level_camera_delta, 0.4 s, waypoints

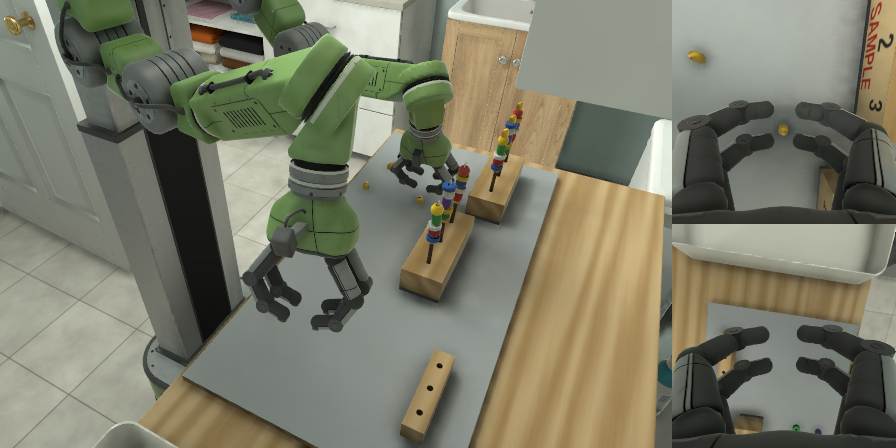R -34 440 362, -10 94 -32, -95 0 31, 24, tips 18 -21 130, 18 20 131, -18 20 130, -18 -20 130. L 184 599 846, 14 96 26, 88 0 -47, 19, tips 18 17 131, 18 -17 131, -18 -17 130, -18 17 131. Base. Camera 649, 0 64 77, 100 0 0

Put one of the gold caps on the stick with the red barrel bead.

R500500500500500500499t500500500i500500500m500500499r500500499 L500534500500500500499t500499500i500500500m500500500r500500500 B500500500
